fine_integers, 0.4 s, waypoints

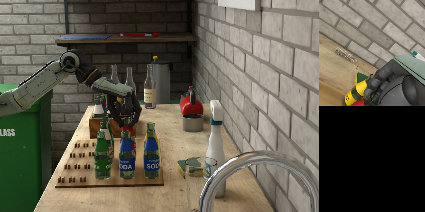R 175 -611 1066, 3 -19 -98, 14 -97 19, 17, tips 20 37 149, 31 72 150, 8 74 150, -13 49 74. Base. Camera -1303 -1178 1466, 93 29 -22, 29 -96 -1
17519,-61147,106592,29413,2170,213,1664,2017,3723,14862,3052,7222,15008,756,7372,15014,-1302,4860,7388,0,0,0

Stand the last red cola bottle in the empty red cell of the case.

26179,-58105,109128,29484,3759,473,109,2005,5716,14260,2956,6408,14702,774,6346,14587,-1301,4962,6903,20,1,7
